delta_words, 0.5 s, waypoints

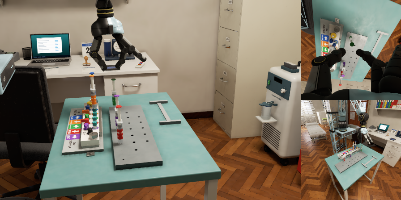R -153 264 1140, 5 100 2, 93 -5 36, 31, tips 0 -28 176, 30 125 157, 0 26 178, -30 122 160. Camera 466, 0 34 94, 100 1 0

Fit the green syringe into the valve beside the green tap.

R right 4 down 108 away 8 cw 12 open 1t500499500i500499500m500500500r500504496
